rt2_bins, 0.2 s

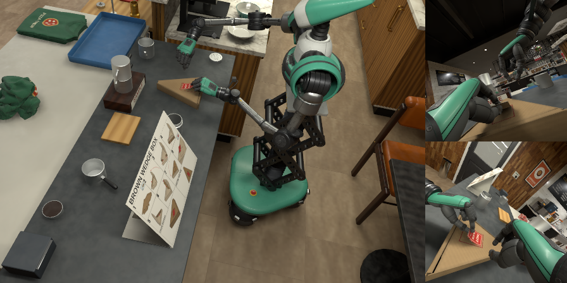R 576 -79 1000, 8 25 -97, 31 92 26, 3, tips 15 34 124, 16 60 125, 6 44 75, -10 40 66, -22 39 60. L 525 -9 949, 78 -30 -55, -59 -8 -80, 0, tips 16 -40 123, 17 -51 125, 7 -45 63, -11 -43 56, -22 -42 51. Base. Camera 406 1292 2096, -1 -64 -77, -99 -11 10

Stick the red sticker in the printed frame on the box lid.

0 128 128 128 128 128 128 248 128 128 128 128 128 128 128 128 128 128 128 128 128 128 128 127 128 124 128 132 128 255 128 128 128 128 128 128 128 128 128 128 128 128 128 128 128 128 128 128
